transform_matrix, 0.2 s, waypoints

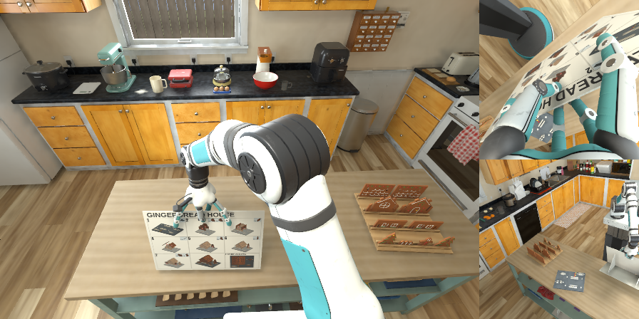R 476 297 1181, -21 -1 -98, 98 0 -21, 0, tips 0 -6 145, 89 -29 145, 5 6 147, -5 6 147, -89 -29 145. Base. Camera 26 187 1876, 73 -2 -68, -3 -100 0
matrix: -0.005 0.978 -0.207 0.476 1.000 0.004 -0.006 0.297 -0.005 -0.207 -0.978 1.181; gripper: 0.000; thumb: 0.000 -0.006 0.145; index: 0.089 -0.029 0.145; middle: 0.005 0.006 0.147; ring: -0.005 0.006 0.147; little: -0.089 -0.029 0.145
base: 0.000 0.000 0.000

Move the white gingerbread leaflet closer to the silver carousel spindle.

matrix: -0.005 0.978 -0.207 0.478 1.000 0.005 0.000 0.337 0.001 -0.207 -0.978 1.177; gripper: 0.020; thumb: 0.000 0.019 0.126; middle: -0.011 -0.013 0.129; ring: 0.011 -0.016 0.126
